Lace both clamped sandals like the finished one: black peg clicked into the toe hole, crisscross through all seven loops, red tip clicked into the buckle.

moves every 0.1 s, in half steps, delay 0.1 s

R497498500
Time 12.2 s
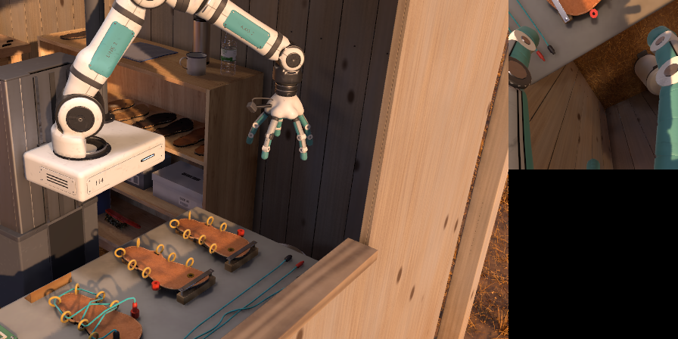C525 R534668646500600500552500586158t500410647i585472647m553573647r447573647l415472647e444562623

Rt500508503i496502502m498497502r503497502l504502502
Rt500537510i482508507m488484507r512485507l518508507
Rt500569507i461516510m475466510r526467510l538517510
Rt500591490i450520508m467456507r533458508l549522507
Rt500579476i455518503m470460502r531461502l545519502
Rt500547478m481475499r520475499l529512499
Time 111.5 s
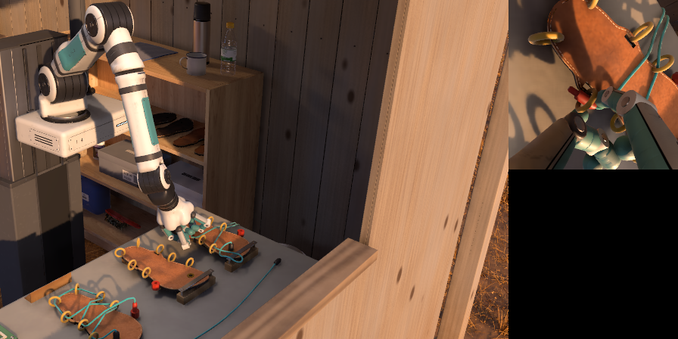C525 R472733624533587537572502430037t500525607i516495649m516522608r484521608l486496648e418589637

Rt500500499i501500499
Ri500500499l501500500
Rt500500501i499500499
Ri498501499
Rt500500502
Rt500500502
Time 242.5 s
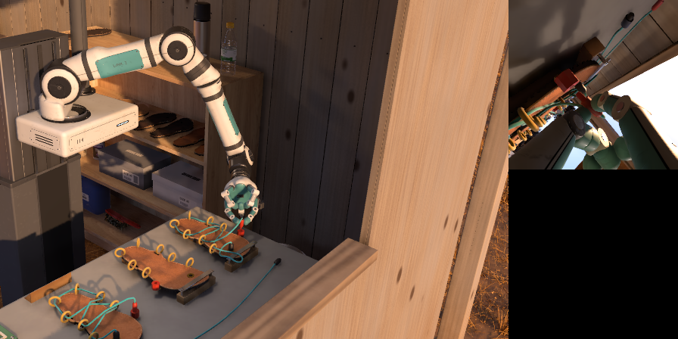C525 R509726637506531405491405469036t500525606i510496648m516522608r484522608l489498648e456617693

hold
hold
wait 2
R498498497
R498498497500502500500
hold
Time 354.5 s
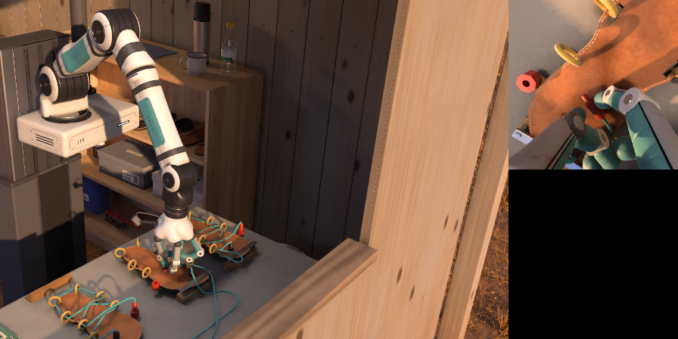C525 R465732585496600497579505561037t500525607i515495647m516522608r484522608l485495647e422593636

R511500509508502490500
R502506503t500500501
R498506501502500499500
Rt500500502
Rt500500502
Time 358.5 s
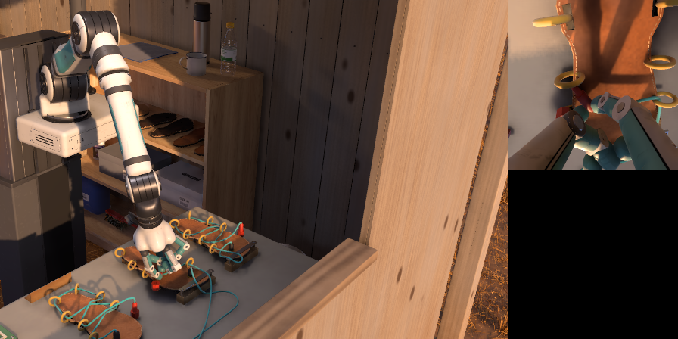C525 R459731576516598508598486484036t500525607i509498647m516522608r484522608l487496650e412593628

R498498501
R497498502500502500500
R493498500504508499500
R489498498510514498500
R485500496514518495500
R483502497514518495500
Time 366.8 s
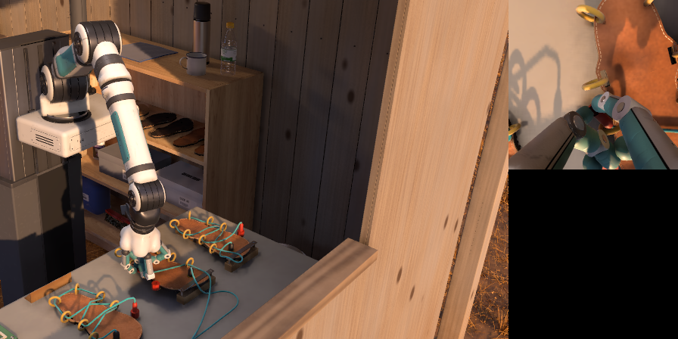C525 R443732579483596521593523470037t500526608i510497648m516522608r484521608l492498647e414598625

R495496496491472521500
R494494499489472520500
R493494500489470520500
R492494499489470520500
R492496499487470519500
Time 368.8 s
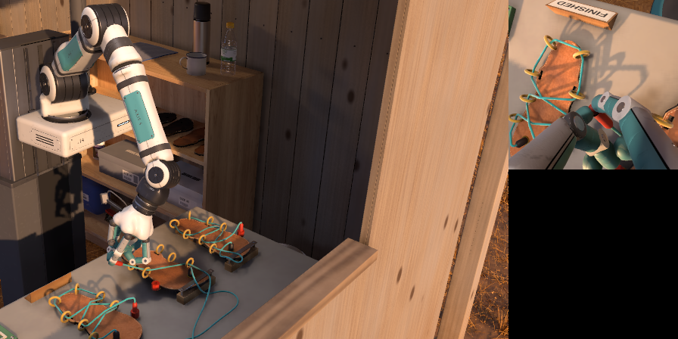C525 R430718568453586480582551528037t500526608i510497648m516522608r484522608l492498647e415588635

R477454474495486511500
R477450474495486511500
R478448472494486512500
R479446471492486513500
R480442472491486511500
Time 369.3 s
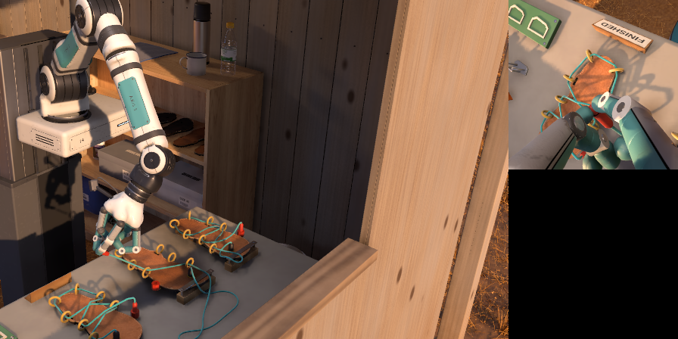C525 R424705560448580469572560536037t500526608i510497648m516522608r484521608l492498647e411583638

R485438472492484510500
R488436472492484510500
R490434472492484510500
R495432472491484509500
R498430472493484507500
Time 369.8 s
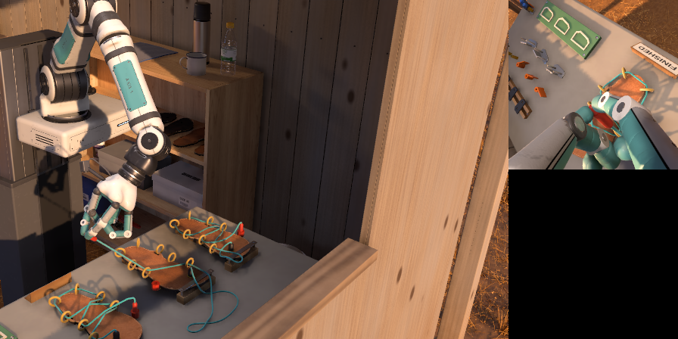C525 R421688552447572456560569541037t500526608i510497648m516522608r484522608l492498647e406577643

R499430471493484507500
R502426472493482507500
R504426471493482507500
R505426472492484506500
R508426473493484505500
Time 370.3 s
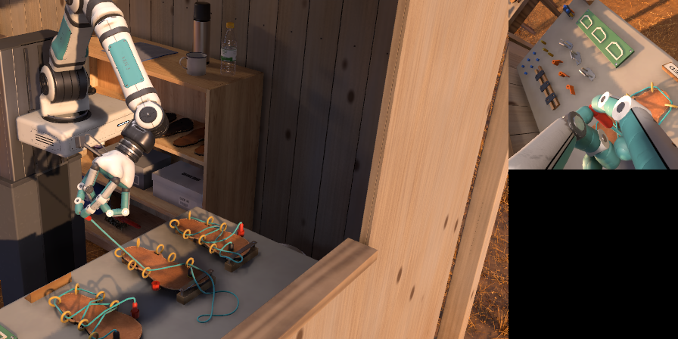C525 R422669544450566444549575545037t500526608i510497648m516522608r484521608l492498647e402572648

R510422473493482505500
R510422473493482505500
R512422475493482505500
R513422476492482503500
R516422477492482503500
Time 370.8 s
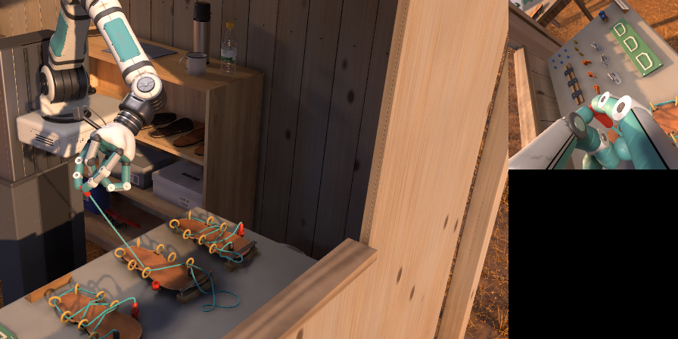C525 R425651537456561434539579548037t500526608i510498648m516522608r484522608l492498647e398569653

R517422479492482503500
R522422479494480502500
R523422481494480502500
R523424484494480502500
R526426484494480502500
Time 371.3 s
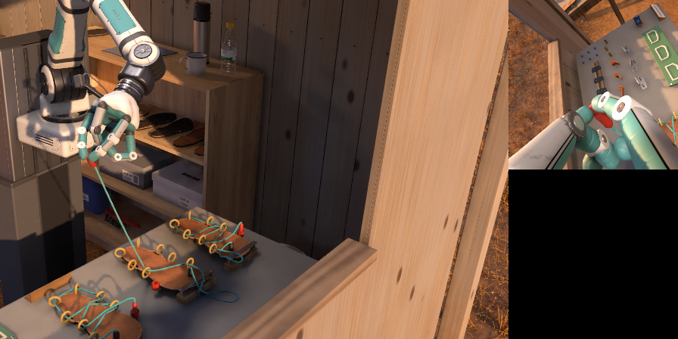C525 R431630530468556424528583549037t500526608i510497648m516522608r484521608l492498647e394565657

R527424486496480501500
R527426486496480501500
R528426488496480501500
R529426489496480501500
R530428491496480501500
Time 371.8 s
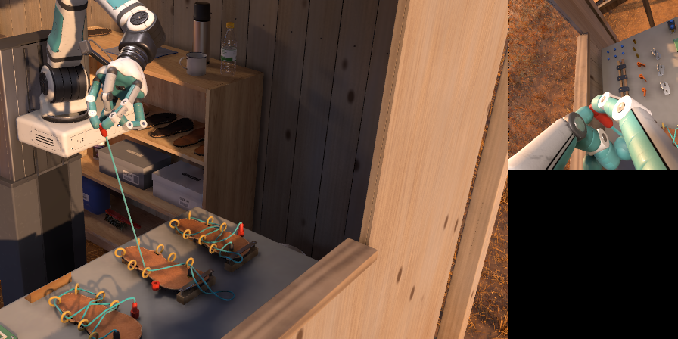C525 R440609526483552416517585550037t500526608i510498648m516522608r484522608l492499647e392564661

R529430489496482501500
R529432489494482499500
R529432489496480498500
R529432492497480500500
R529434492496482501500
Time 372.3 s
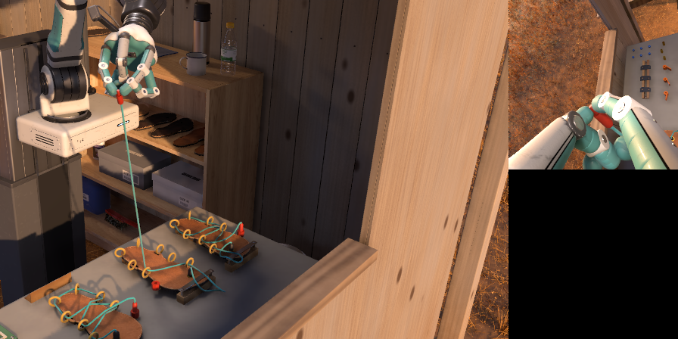C525 R448592523496549413509587549037t500526608i510498648m516522608r484521608l492499647e392564661

R528436490496482501500
R528436490496482498500
R520450493496486498500
R508476497
hold
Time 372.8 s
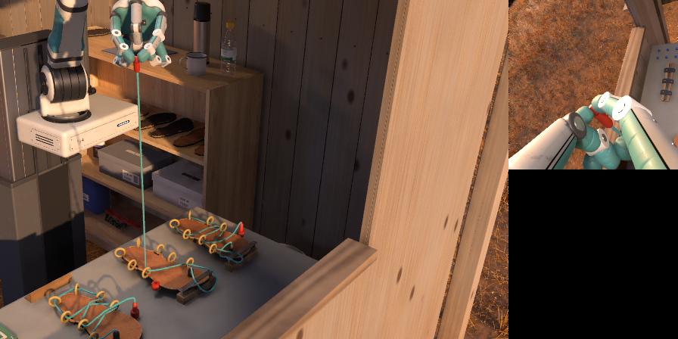C525 R456576520510547412502588547037t500526608i510498648m516522608r484521608l492499647e393565658

R497498502
hold
hold
hold
hold
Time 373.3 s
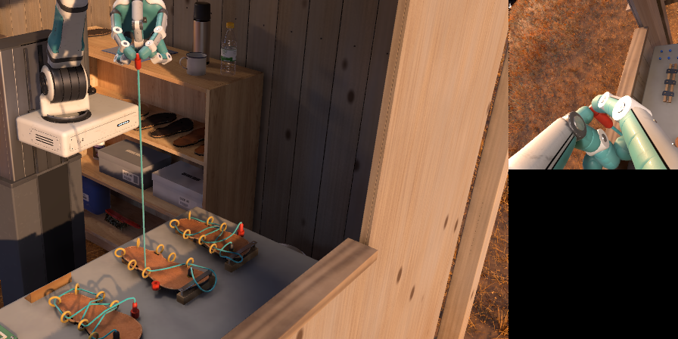C525 R456576520510546412502588547037t500526608i510498648m516522608r484522608l492499647e393565658

R496498501
hold
hold
hold
hold
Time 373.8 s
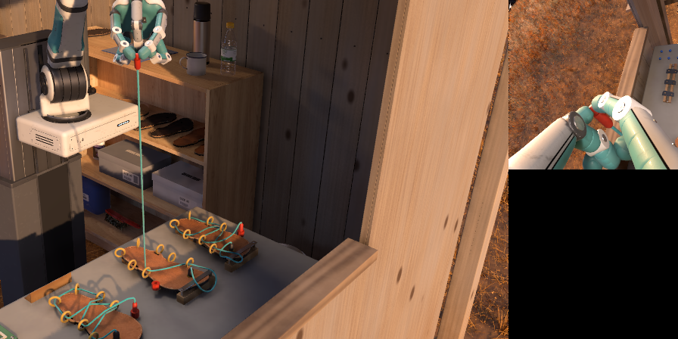C525 R456576520510546412502588547037t500526608i510498648m516522608r484521608l492499647e393565658

R528524519503504500500
R558552537506508501500
R575566548506508501500
R571566545506508501500
R563570541506510501500
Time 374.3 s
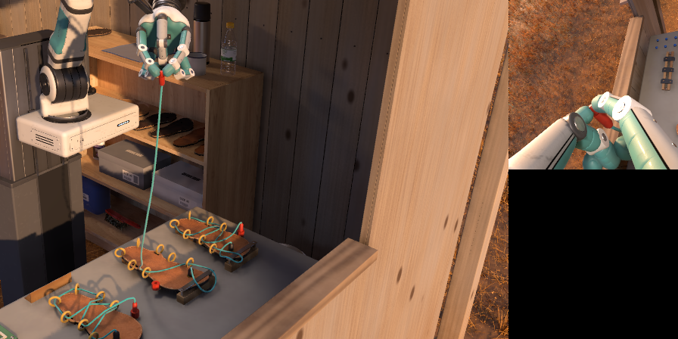C525 R468587528506549413504587549037t500526608i510498648m516522608r484522608l492498647e397566658

R555578537510510500500
R544590528514512500500
R531596520517512500500
R516604513520514501500
R502608510523516498500
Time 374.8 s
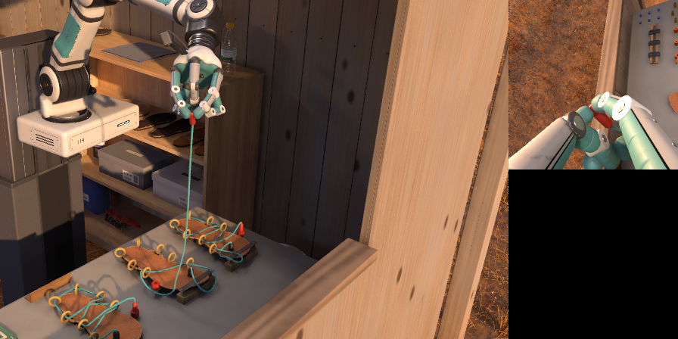C525 R481610535497559419509581558037t500526608i510498648m516522608r484521608l492498647e407571656

R491610511528520498500
R480610514531524495500
R471608521534528493500
R463604524535532490500
R458596527532536490500
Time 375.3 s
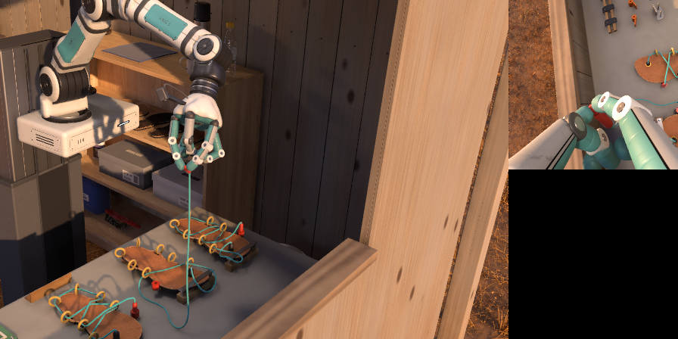C525 R476643541483581443530559575037t500526608i510498648m516522608r484522608l492498647e414579647

R456590528531540488500
R458580527528542488500
R460572523525544487500
R462566522520544486500
R463560521515546487500
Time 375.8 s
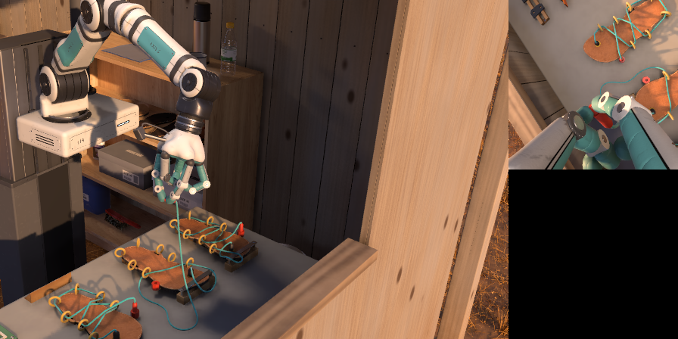C525 R465666548477593472564536568037t500526608i510497648m516522608r484521608l492498647e414583640

R463554521514548488500
R466550521514548488500
R467546519511548488500
R467544519506548488500
R468542517505550489500
